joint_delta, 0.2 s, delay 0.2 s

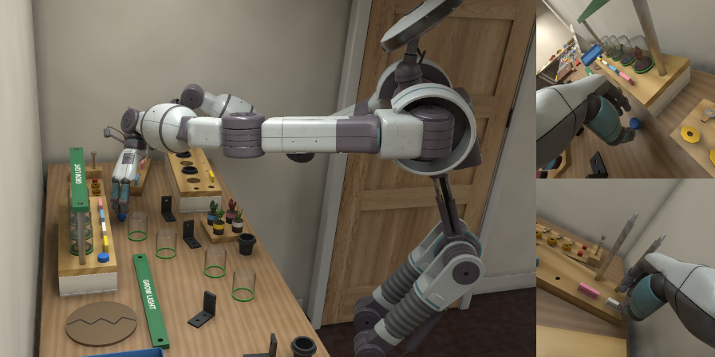R joints 69 23 -17 72 33 -63 -3, 976 -292 954, 22 5 -97, 96 19 22, 21, tips 21 37 153, 34 79 155, 9 80 154. L joints 107 10 -100 47 67 -105 135, 902 142 920, 0 0 -100, 14 -99 0, 38, tips 22 -28 153, 34 -87 155, 9 -87 155. Torso joints 483. Base. Camera 326 1684 1732, 8 -92 -39, -99 -13 9

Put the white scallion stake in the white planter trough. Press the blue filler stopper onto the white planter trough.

R485495494490495520493492t500505500i500494500m500495500 L481483500463488519489492t500495500i500506500m500505500 B500500500
